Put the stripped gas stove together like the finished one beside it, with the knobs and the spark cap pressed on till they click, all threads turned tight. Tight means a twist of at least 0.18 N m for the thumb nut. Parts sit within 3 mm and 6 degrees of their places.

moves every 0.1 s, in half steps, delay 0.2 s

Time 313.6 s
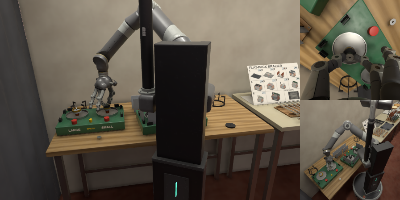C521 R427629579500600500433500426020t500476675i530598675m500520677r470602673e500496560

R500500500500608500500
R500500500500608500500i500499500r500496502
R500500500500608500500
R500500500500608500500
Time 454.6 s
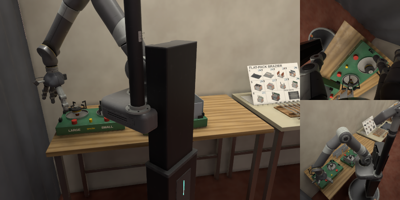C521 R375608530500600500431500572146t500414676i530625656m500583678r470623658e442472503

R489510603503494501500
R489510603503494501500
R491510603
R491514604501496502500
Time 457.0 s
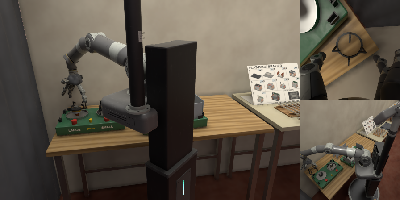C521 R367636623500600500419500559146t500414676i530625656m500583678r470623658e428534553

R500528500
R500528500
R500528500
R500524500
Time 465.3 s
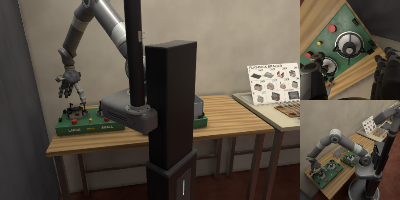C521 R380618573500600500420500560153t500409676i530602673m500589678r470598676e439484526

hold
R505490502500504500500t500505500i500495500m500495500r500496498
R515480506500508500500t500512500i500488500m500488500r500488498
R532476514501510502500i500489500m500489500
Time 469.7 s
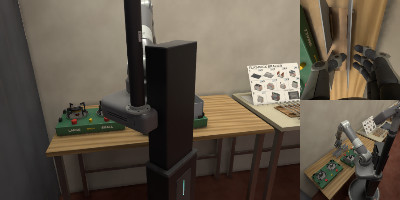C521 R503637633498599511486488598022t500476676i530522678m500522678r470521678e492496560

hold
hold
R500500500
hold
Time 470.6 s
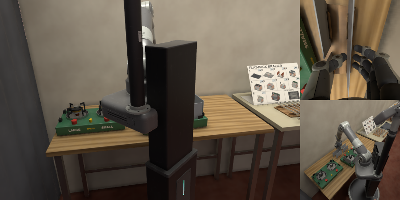C521 R503641633498599512486488598017t500479676i530519678m500519678r470519678e492498561

Rt500504500r500496500
Rt500504500i500496500m500496500r500496500
Rt500504500i500496500m500496500r500496500
Rt500504500i500496500r500496500
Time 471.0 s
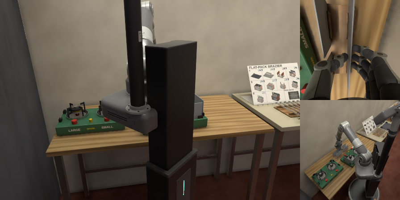C521 R503641633498599512486488598009t500483676i530515678m500515678r470514678e492498561

Rt500504500i500496500m500496500r500495500
Rt500504500i500496500m500496500r500495500
Rt500499500i500496500m500496500r500501500
Rt500501499i500501500m500501500r500499499
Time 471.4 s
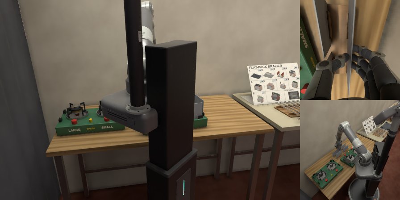C521 R503641633498599512486488598001t500487676i530511678m500511678r470511678e492498561

R500500500t500514493i500494497m500495497r500492496
Rt500528485i500488494m500488494r500485493
Rt500535478i500482491m500482491r500480491
Rt500533480
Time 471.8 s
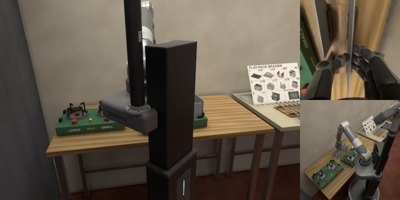C521 R503641633498599512486488598000t500488675i530509677m500510677r470510678e492498561

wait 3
R500496500
R500490500
R500482500
R500470500
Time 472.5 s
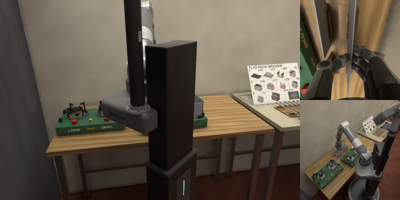C521 R503641633498599512486488598000t500490675i530509677m500509677r470509678e492498561

R497456499
R484432495
R466418488
R442422480
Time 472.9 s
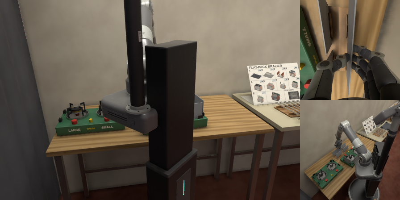C521 R503635633498599512486488598000t500490675i530509677m500509677r470509678e492494558

R423440473
R414456472
R409464470
R407472469
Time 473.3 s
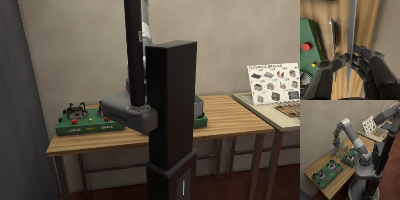C521 R491619629498599512486488598000t500489675i530509677m500509677r470509678e485483549

R404476467
R404482467
R405484469
R404488467
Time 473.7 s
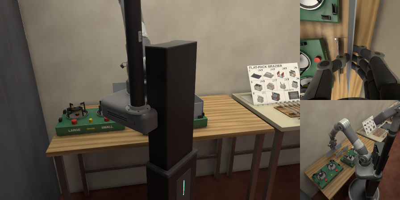C521 R468612622498599512486488598000t500490675i530509677m500509677r470509678e472477539

R402490468
R402494468
R404496467
R404498467
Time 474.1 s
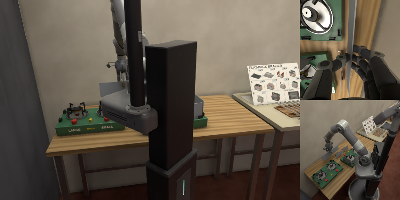C521 R450610616498599512486488598000t500490675i530509677m500509677r470509678e465476535

R404500467
R404506467
R404510467
R405516469
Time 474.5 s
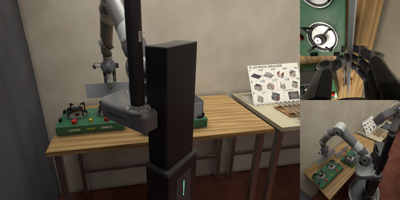C521 R428610609498599512486488598000t500490675i530509677m500509677r470509678e455477530

R411520469
R430524475
R452526483
R476524491
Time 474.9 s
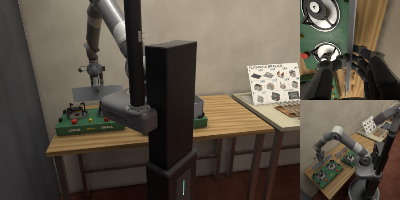C521 R405614601499599512486488598000t500490675i530509677m500509677r470509678e443483528

R490520497
R500510500
hold
hold
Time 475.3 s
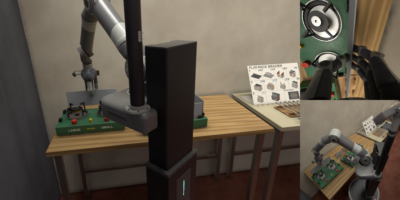C521 R400620600498599512486488598000t500490675i530509677m500509677r470509678e440485529

Rt500531481i500482491r500480490
hold
R501500497503498501500
R501504497504498501500
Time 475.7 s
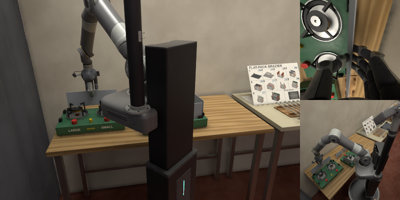C521 R400620600498599512486488598000t500489675i530509677m500509677r470509677e440485529

R501508497
R499512498
R500516500
R502518499
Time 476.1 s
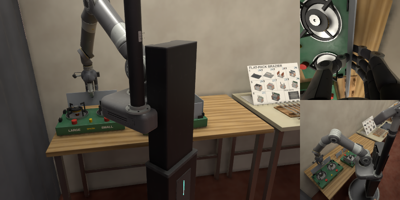C521 R400622599498599514485486598000t500489675i530509677m500509677r470509677e439486528

R502516499
R500514500
R500512500
R500508500
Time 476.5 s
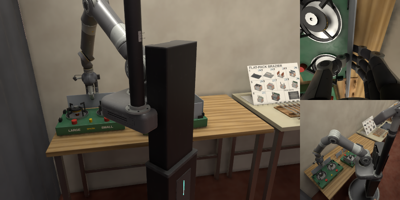C521 R400626599498599514485486598000t500489675i530509677m500509677r470509677e438488530

hold
hold
hold
R500498500500496500500t500527485i500484493m500485494r500483492
R501500497500492500500t500522489i500487495m500488495r500486494
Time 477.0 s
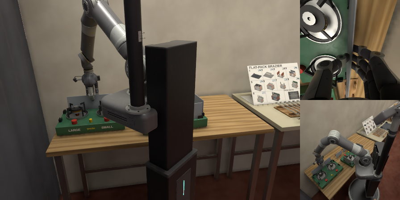C521 R400627599498599514485486598000t500489675i530509677m500509677r470509677e438488530

Rt500517492i500490496m500491496r500489495
Rt500512495i500492497m500494498r500492497
Rt500507498i500495498m500497499r500495498
Rt500505498i500496498m500498499r500496498
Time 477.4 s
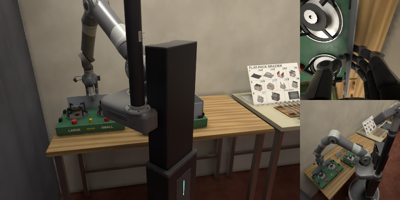C521 R401627599497599514482486597000t500489675i530510678m500510677r470508678e438488531

Rt500503499i500497499m500498499r500497499
Rt500502499i500499499m500499499r500499499
Rt500500499i500501500m500501500r500501500
Rt500498500i500502500m500502500r500502500
Rt500498500i500502500m500502500r500502500
Rt500498500
hold
Rr500502500
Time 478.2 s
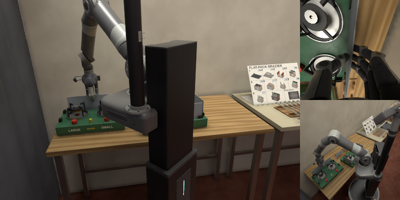C521 R401627599497599513482486597003t500486676i530513678m500512678r470511678e438488531

R500500500t500499500m500501500r500502500
Rr500502500
hold
Rt500499500
hold
hold
Rt500492500i500508500m500508500r500508500
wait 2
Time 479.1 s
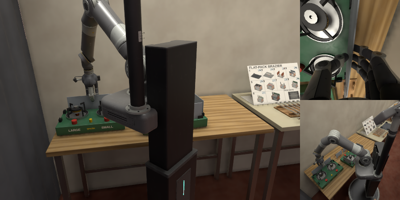C521 R401627599497599513482486597007t500484676i530514678m500514678r470514678e438488531

hold
hold
hold
hold
